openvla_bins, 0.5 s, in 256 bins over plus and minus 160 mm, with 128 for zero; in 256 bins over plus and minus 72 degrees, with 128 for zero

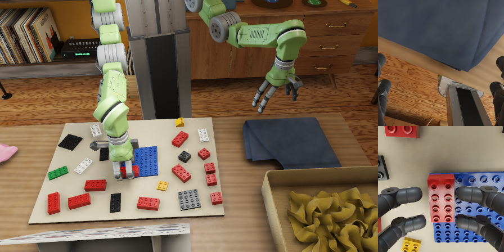R -204 144 970, 3 72 69, -10 -69 72, 35, tips 18 -27 129, 18 24 128, -18 24 128, -18 -26 129. L 306 -89 1044, 2 71 71, -90 32 -29, 126, tips 18 74 147, 18 -74 147, -18 -74 147, -18 74 147. Base. Camera 824, -2 -71 -71

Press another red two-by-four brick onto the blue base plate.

69 152 89 129 120 120 76 128 128 128 128 128 129 128 129 129 128 127 128 128 128 128 128 128 128 255 128 128 128 128 128 128 128 128 128 128 128 128 128 128 128
